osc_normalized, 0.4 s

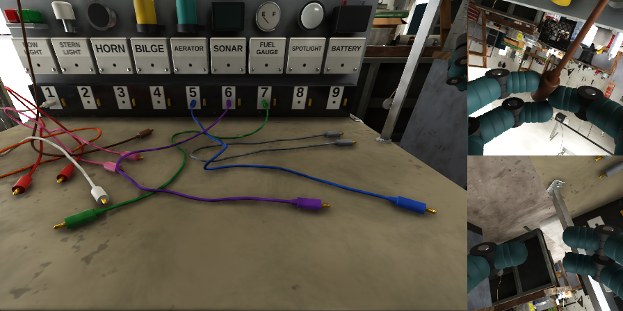R 505 -344 131, 67 0 -74, 28 93 25, 26, tips 0 -22 130, 12 21 131, -12 21 131. L 630 284 389, 82 -50 -28, 41 85 -32, 0, tips 0 11 130, 12 -11 132, -12 -1 126. Base. Head 0 29. Camera 191 0 192, 88 0 -48, 0 -100 0

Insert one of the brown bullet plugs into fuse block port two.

[0.000, 0.000, 0.000, 0.000, 0.000, 0.000, 0.59, 0.000, 0.000, 0.000, 0.000, 0.000, 0.000, 0.000, 0.000, 0.000, -0.022, 0.064, 0.600, -0.165, -0.286, 0.202, 1.00, 0.000, -0.043, -0.030, 0.000, 0.032, -0.031, 0.000, 0.034, -0.023, 0.000, 0.000, 0.000, 0.000, 0.000]
